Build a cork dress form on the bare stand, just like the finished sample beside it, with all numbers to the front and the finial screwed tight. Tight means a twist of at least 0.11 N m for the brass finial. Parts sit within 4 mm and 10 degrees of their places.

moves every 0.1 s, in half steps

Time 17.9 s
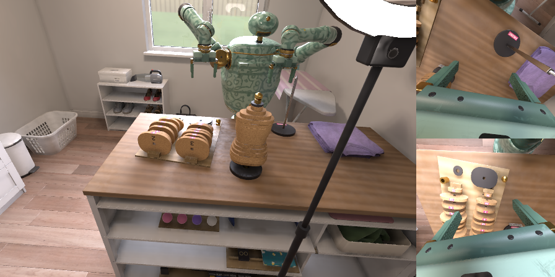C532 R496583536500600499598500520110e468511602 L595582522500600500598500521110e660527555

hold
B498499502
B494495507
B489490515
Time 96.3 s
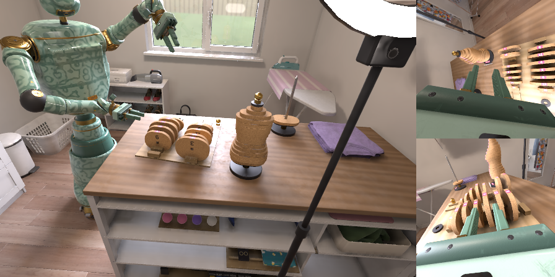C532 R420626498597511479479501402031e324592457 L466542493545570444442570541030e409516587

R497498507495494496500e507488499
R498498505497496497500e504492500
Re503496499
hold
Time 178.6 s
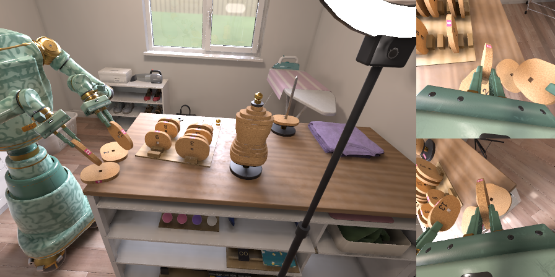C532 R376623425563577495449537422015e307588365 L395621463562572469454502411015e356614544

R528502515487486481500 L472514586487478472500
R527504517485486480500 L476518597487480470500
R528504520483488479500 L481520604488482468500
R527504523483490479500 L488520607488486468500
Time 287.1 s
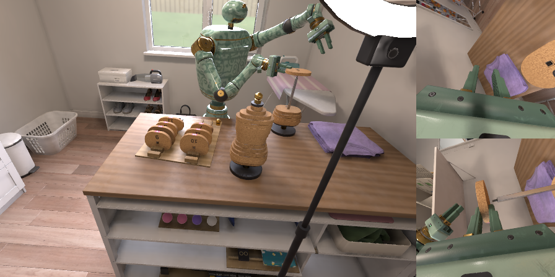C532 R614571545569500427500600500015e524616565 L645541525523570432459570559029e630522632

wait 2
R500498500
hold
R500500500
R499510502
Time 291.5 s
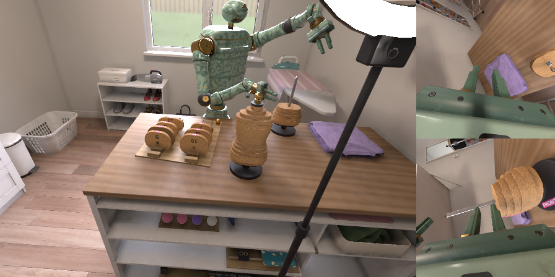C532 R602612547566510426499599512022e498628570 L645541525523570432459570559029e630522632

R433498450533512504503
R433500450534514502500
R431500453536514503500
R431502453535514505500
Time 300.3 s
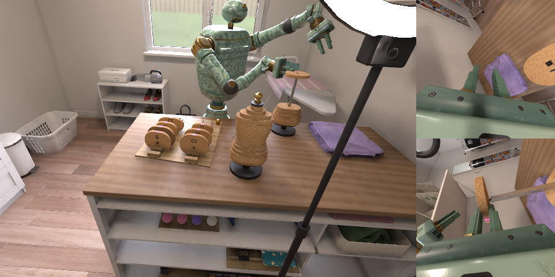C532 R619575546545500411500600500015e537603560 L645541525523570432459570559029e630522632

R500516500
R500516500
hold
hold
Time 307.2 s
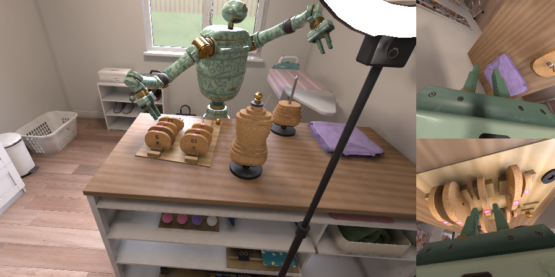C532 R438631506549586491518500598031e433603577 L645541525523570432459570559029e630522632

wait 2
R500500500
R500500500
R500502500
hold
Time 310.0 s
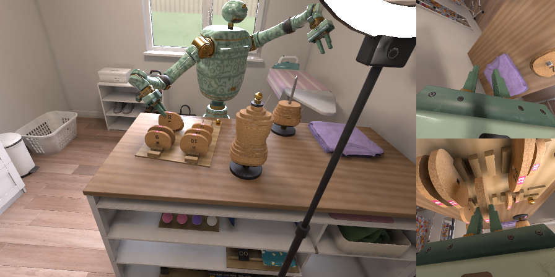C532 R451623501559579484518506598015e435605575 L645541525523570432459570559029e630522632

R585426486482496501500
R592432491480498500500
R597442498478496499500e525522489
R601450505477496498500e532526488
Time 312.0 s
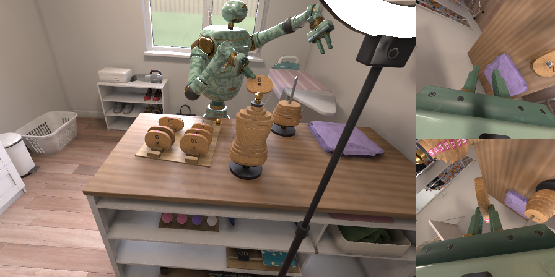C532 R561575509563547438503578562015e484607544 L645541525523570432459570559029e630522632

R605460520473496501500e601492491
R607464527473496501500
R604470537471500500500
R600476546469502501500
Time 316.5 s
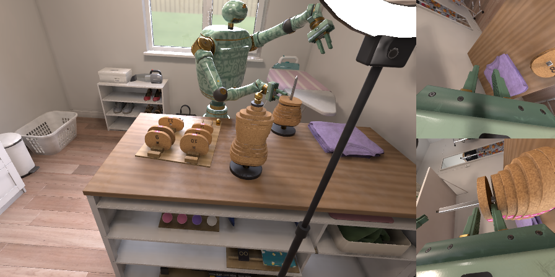C532 R617610546554500416500600500023e523614560 L645541525523570432459570559029e630522632

hold
hold
hold
R491498516500502500500
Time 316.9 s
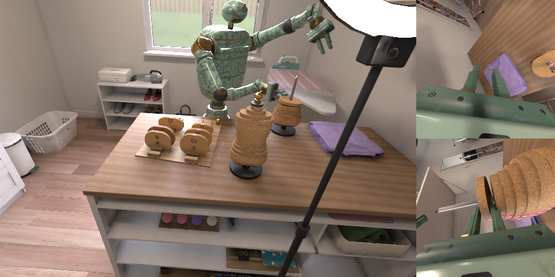C532 R617611546554500416500600500022e523614560 L645541525523570432459570559029e630522632

R480494530500504500500
R475472526500506500500
R472452509504506500500
R449452481515508500500e478506494
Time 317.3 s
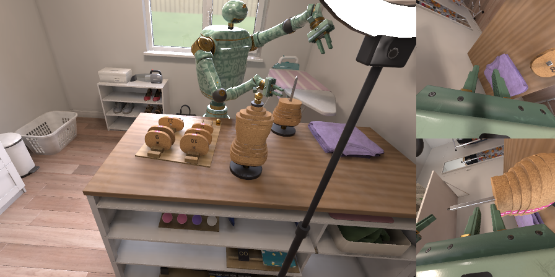C532 R611604550551504414499600504022e522617563 L645541525523570432459570559029e630522632

R423474456528512502500e456514491
R408490442532516502500e444520497
R403500438534518502500e443522505
R402504440534518502500e446522508
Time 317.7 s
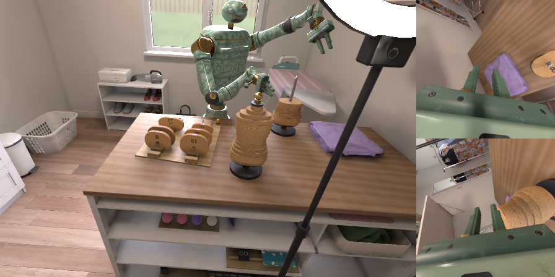C532 R592603538541526413499596528022e511620562 L645541525523570432459570559029e630522632

R402504440533516504503
R402504440535516505500
R401504442536518503500
R402504444536518503500e488518527
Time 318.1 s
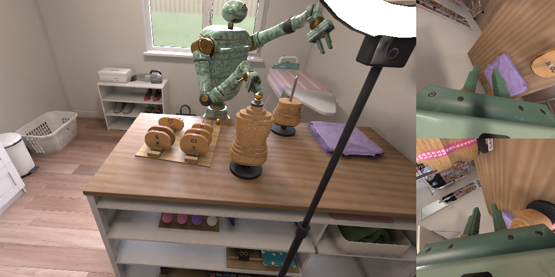C532 R572604525530549418501586552025e502625566 L645541525523570432459570559029e630522632

R399504443535518505500e499514526
R399504443533518504500e514512526
R398506444534516502503e532508526
R394508447534514502500e547502522
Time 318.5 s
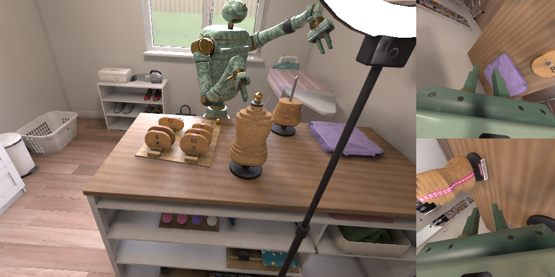C532 R550605513521569431506570571028e504627571 L645541525523570432459570559029e630522632

R395506450531514503500e565492517
R395506452530514503500e588476510
R394508454528514502500e615456500
R393512455528512502500
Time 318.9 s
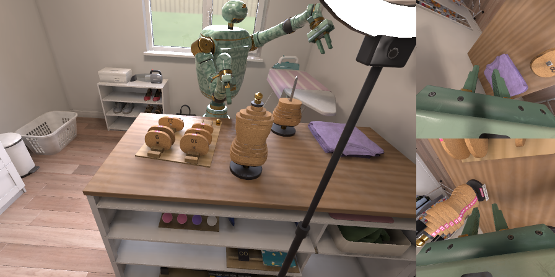C532 R528606502515583446512553584028e522622573 L645541525523570432459570559029e630522632

R393514460528510502500
R393514464526508501500
R392512466525508498500
R394512467523506497500
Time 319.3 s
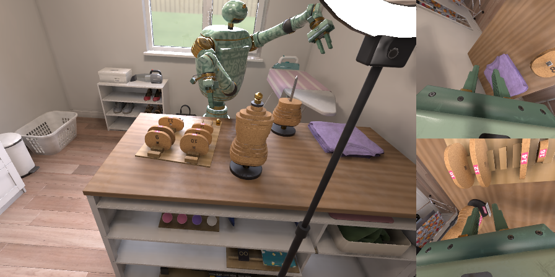C532 R506609494515591462517536592028e536605560 L645541525523570432459570559029e630522632

R394512467521506498500
R392514468519504498500
R391514470518504495500
R392514472516502494500e427452434
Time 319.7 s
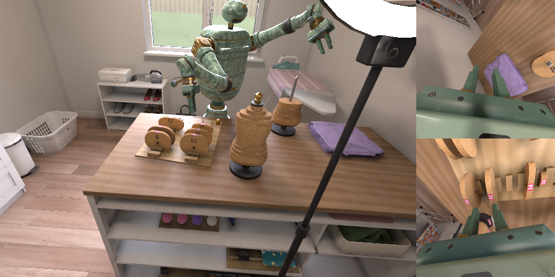C532 R483613487517595475520522596028e525594544 L645541525523570432459570559029e630522632

R391514474516502494503e420452439
R391516474514500493500e410456448
R390518476512500492500e399460456
R391518479510498492500e392462466
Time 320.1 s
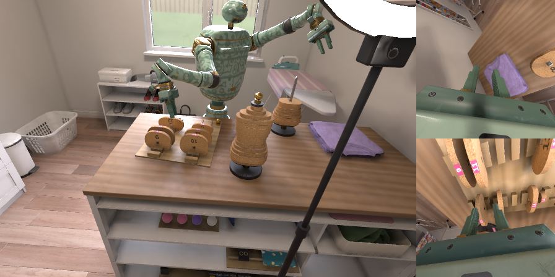C532 R460617481523596485520510597031e506584532 L645541525523570432459570559029e630522632

R391518479510498492500e378470479
R395522479510498493500e369480493
R404528480508498493500
R431538484505500494500
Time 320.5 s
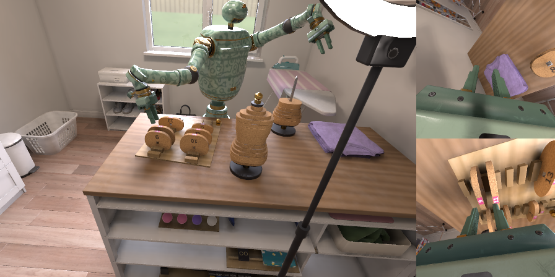C532 R440623477530595494518501598031e479578529 L645541525523570432459570559029e630522632

R461540489503500497500
R483528494
hold
hold
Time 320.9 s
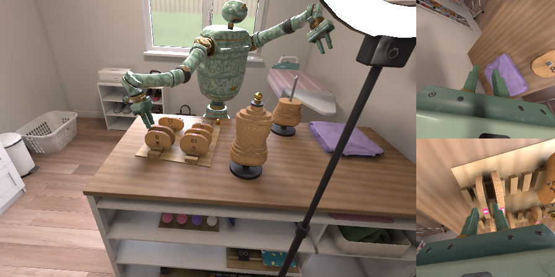C532 R436627476530595495518499598031e469579532 L645541525523570432459570559029e630522632

hold
hold
hold
R501500498
hold
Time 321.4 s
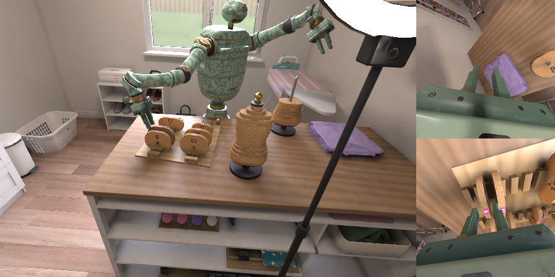C532 R436628476530595495518500598031e469579532 L645541525523570432459570559029e630522632

hold
hold
R505518498500500500497
R513538495500500500495
R519548493
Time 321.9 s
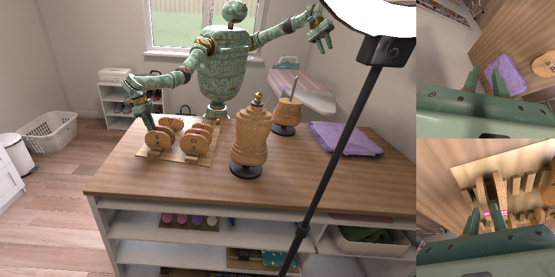C532 R438632475530595495518500598026e469581532 L645541525523570432459570559029e630522632

R517544492
R511526496
hold
R499500502
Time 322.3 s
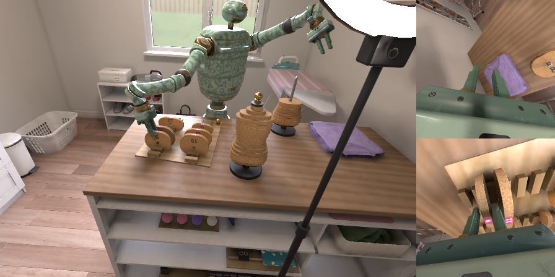C532 R440638474530595495518500598026e469584533 L645541525523570432459570559029e630522632

hold
hold
R499498502500500500482
hold
hold
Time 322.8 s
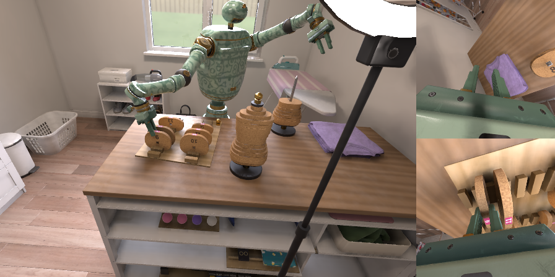C532 R440638474530595495518500598015e469584534 L645541525523570432459570559029e630522632

hold
R500494500
R500474500
R501448498498500499500
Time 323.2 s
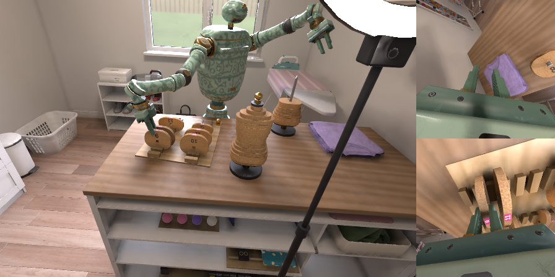C532 R440634474530595495518500598015e469583533 L645541525523570432459570559029e630522632

R508422486494500499500
R519406473488500501500
R533402471486500502500
R547402475483500503500
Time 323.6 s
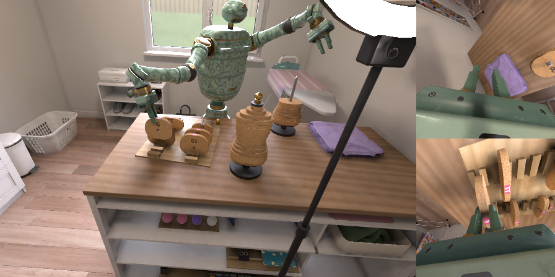C532 R445615469529595486519508598015e476575529 L645541525523570432459570559029e630522632

R563410492481500502500
R578420507479500502500
R589436526481500502500
R595450537483500503500
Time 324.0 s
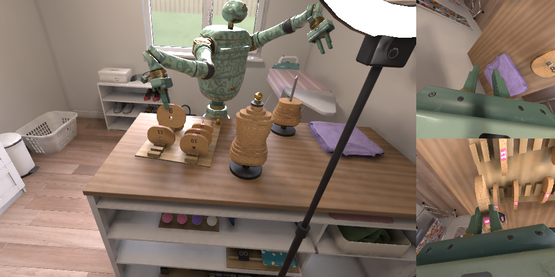C532 R462599471526592472519524595015e499571527 L645541525523570432459570559029e630522632

R597462542483500503500e627490525
R598466545483502503500e627482536
R598466549485502504500
R598464549485500504500
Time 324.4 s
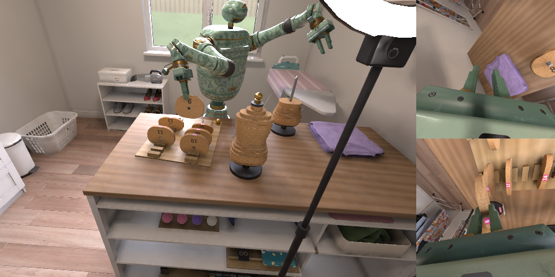C532 R482591481523588459519537591015e525569535 L645541525523570432459570559029e630522632

R599466548485500504500
R599466548483500503500
R599466548483500503500
R597464547483500503500
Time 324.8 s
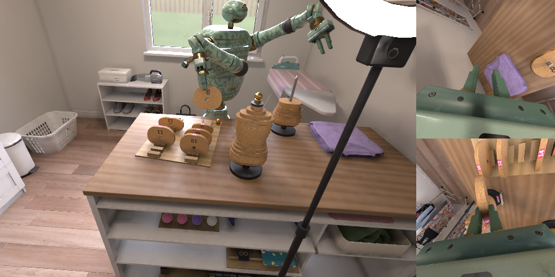C532 R503584491519583448519549585015e545571549 L645541525523570432459570559029e630522632

R597464547483502503500
R597464547483502503500e556536589
R597464547483500503500e528568574
R597464547481500502500e500592557
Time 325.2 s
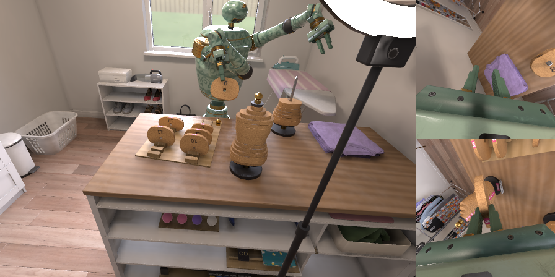C532 R523576501516576437519560578015e556580567 L645541525523570432459570559029e630522632

R597466547481500502500e485590546
R599466548483498503500e485570542
R601466548483498503500e489550539
R601464548483498503500e491536533
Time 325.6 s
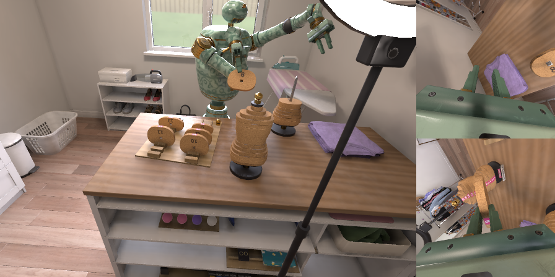C532 R543569512513567427517571568015e553596576 L645541525523570432459570559029e630522632

R599464548483500503500e496526529
R599466548483500503500e498516523
R599466548483500503500e503508517
R599464548483500503500e506500511
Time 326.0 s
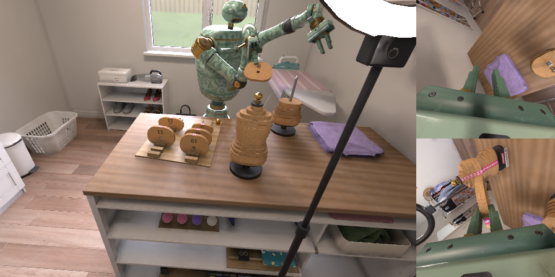C532 R564561522510557419516580558015e552600581 L645541525523570432459570559029e630522632

R601464548481500502500e507494508
R601468548480498504500e507492503
R601478548478496505500e504494500
R603488549475496506500e501498498
